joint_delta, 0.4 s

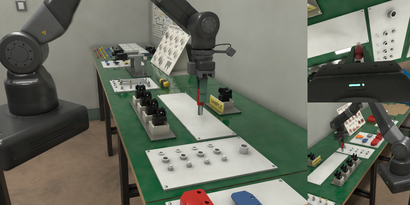R joints 46 47 83 -6 51 9, 364 -437 120, -7 -5 -100, -77 -63 8, 23. Torso joints 502. Base. Camera -393 -738 406, 79 50 -35, 54 -84 0

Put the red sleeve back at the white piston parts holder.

R578567393480529431490 B500500500
